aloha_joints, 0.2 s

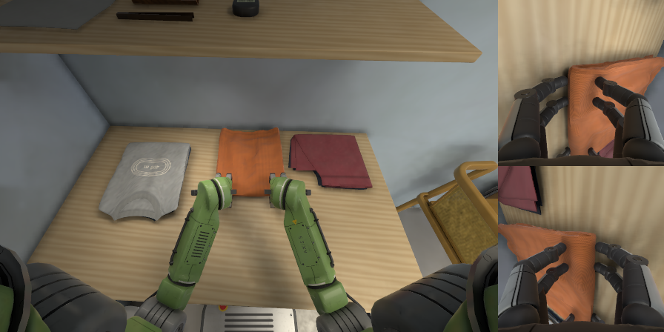R joints -20 -30 44 99 139 99 -12, 482 -101 31, 53 0 -85, -85 0 -53, 42, tips 18 -29 147, 18 29 146, -18 29 146, -18 -29 146. L joints -22 -21 29 108 136 104 -13, 482 87 31, 53 0 -85, 85 0 53, 40, tips 19 28 146, 18 -28 146, -18 -28 146, -18 27 146. Torso joints 655. Base. Head 0 54. Camera 104 0 711, 58 0 -81, 0 -100 0
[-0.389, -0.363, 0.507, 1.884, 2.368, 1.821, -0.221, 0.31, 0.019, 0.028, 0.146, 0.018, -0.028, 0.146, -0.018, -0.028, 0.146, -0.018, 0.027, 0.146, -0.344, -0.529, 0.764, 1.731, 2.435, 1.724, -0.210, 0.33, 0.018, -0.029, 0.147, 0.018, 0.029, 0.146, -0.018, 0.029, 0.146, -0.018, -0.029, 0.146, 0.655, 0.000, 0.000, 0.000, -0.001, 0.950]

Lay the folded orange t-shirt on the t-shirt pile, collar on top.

[-0.386, -0.354, 0.505, 1.875, 2.371, 1.818, -0.222, 0.26, 0.019, 0.023, 0.145, 0.018, -0.022, 0.145, -0.018, -0.022, 0.145, -0.018, 0.021, 0.145, -0.341, -0.523, 0.762, 1.725, 2.437, 1.721, -0.211, 0.25, 0.018, -0.022, 0.145, 0.018, 0.020, 0.144, -0.018, 0.020, 0.144, -0.018, -0.020, 0.144, 0.655, 0.000, 0.000, 0.000, -0.001, 0.949]
